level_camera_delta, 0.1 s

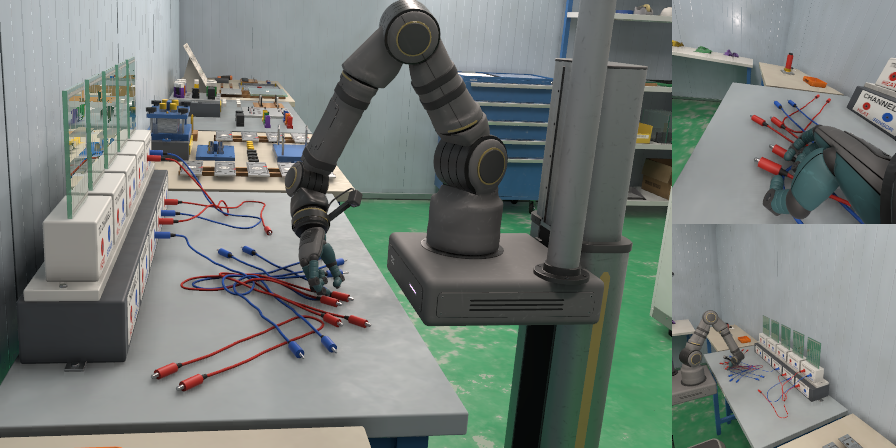R 18 430 1163, 49 84 -24, -43 -1 -90, 14, tips 14 22 90, 14 61 93, 5 37 62. Base. Camera 439, 1 26 97, 100 -5 0

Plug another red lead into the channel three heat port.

R488482505501500499501t500500500i498503502m500500500 B500500500
